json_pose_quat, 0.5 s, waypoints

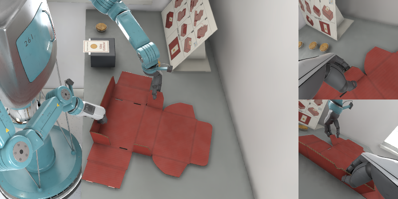R 341 -35 831, 7 27 -96, 100 0 7, 0, tips 16 38 124, 19 50 124, 5 50 124. L 535 139 844, 17 -50 -85, -9 -86 49, 31, tips 15 -24 124, 21 -70 125, 4 -69 125. Base. Camera 568 -756 1956, -4 61 -79, 97 20 11
{"right": {"position": [0.341, -0.035, 0.831], "rotation": [0.070, -0.697, -0.703, -0.120], "gripper": 0.000, "thumb": [0.016, 0.038, 0.124], "index": [0.019, 0.050, 0.124], "middle": [0.005, 0.050, 0.124]}, "left": {"position": [0.535, 0.139, 0.844], "rotation": [0.260, 0.961, -0.023, 0.094], "gripper": 0.031, "thumb": [0.015, -0.024, 0.124], "index": [0.021, -0.070, 0.125], "middle": [0.004, -0.069, 0.125]}, "base": [0.000, 0.000, 0.000]}

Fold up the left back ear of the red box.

{"right": {"position": [0.343, -0.037, 0.822], "rotation": [0.086, -0.701, -0.701, -0.100], "thumb": [0.018, 0.063, 0.113], "index": [0.020, 0.038, 0.118], "middle": [0.005, 0.042, 0.121]}, "left": {"position": [0.535, 0.070, 0.848], "rotation": [0.259, 0.960, -0.028, 0.108], "gripper": 0.030, "thumb": [0.016, -0.024, 0.124], "index": [0.021, -0.068, 0.125]}}
